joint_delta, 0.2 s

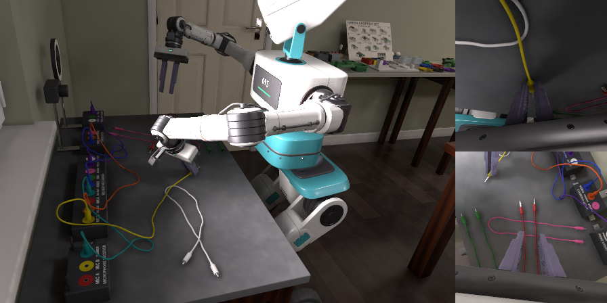R joints 104 82 -83 111 -68 87 -29, 418 -323 921, 21 36 -91, 87 -48 1, 30. L joints 95 20 -114 86 -45 65 88, 380 -3 737, -43 -37 -82, 65 -76 0, 13. Torso joints 214. Base. Camera 635 981 1370, -32 -82 -47, -95 31 9

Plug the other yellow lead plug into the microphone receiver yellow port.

L500500500500500500500487 B500500500
